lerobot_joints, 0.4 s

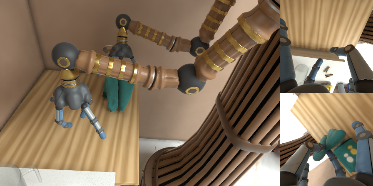R joints -1 3 0 102 20 -107 89, 548 -146 245, -4 33 -94, 12 -93 -34, 3, tips 0 -14 176, 115 0 177, 1 9 173, -116 0 177. L joints -39 21 49 91 -17 -104 48, 654 225 261, 0 0 -100, -49 -87 0, 43, tips 0 31 179, 146 0 157, 0 -31 178, -146 0 157. Torso joints 711. Camera 415 692 827, 1 -77 -63, -99 -10 12
{"right_j1.pos": -0.6, "right_j2.pos": 3.2, "right_j3.pos": 0.5, "right_j4.pos": 102.1, "right_j5.pos": 20.4, "right_j6.pos": -106.7, "right_j7.pos": 88.6, "right_grip.pos": 1, "right_thumb_x.pos": 0.0, "right_thumb_y.pos": -13.7, "right_thumb_z.pos": 176.2, "right_index_x.pos": 115.5, "right_index_y.pos": 0.1, "right_index_z.pos": 177.1, "right_middle_x.pos": 0.8, "right_middle_y.pos": 8.8, "right_middle_z.pos": 172.6, "right_ring_x.pos": -115.8, "right_ring_y.pos": 0.0, "right_ring_z.pos": 177.0, "left_j1.pos": -38.7, "left_j2.pos": 21.5, "left_j3.pos": 49.1, "left_j4.pos": 90.5, "left_j5.pos": -16.7, "left_j6.pos": -104.3, "left_j7.pos": 48.1, "left_grip.pos": 22, "left_thumb_x.pos": 0.0, "left_thumb_y.pos": 30.9, "left_thumb_z.pos": 178.6, "left_index_x.pos": 146.1, "left_index_y.pos": 0.0, "left_index_z.pos": 157.4, "left_middle_x.pos": 0.3, "left_middle_y.pos": -31.2, "left_middle_z.pos": 178.4, "left_ring_x.pos": -145.8, "left_ring_y.pos": 0.1, "left_ring_z.pos": 157.1, "t1.pos": 710.5}

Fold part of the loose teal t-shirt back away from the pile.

{"right_j1.pos": -1.0, "right_j2.pos": 3.1, "right_j3.pos": 0.2, "right_j4.pos": 101.9, "right_j5.pos": 20.4, "right_j6.pos": -106.2, "right_j7.pos": 89.1, "right_grip.pos": 0, "right_thumb_x.pos": 0.0, "right_thumb_y.pos": -4.6, "right_thumb_z.pos": 170.9, "right_index_x.pos": 116.1, "right_index_y.pos": 0.1, "right_index_z.pos": 176.8, "right_middle_x.pos": -0.2, "right_middle_y.pos": 0.1, "right_middle_z.pos": 167.6, "right_ring_x.pos": -115.9, "right_ring_y.pos": 0.0, "right_ring_z.pos": 176.9, "left_j1.pos": -38.7, "left_j2.pos": 21.5, "left_j3.pos": 49.1, "left_j4.pos": 90.5, "left_j5.pos": -16.7, "left_j6.pos": -104.3, "left_j7.pos": 48.1, "left_grip.pos": 22, "left_thumb_x.pos": 0.0, "left_thumb_y.pos": 31.0, "left_thumb_z.pos": 178.6, "left_index_x.pos": 145.3, "left_index_y.pos": 0.0, "left_index_z.pos": 158.0, "left_middle_x.pos": 0.3, "left_middle_y.pos": -30.5, "left_middle_z.pos": 178.4, "left_ring_x.pos": -145.4, "left_ring_y.pos": 0.1, "left_ring_z.pos": 157.6, "t1.pos": 710.5}
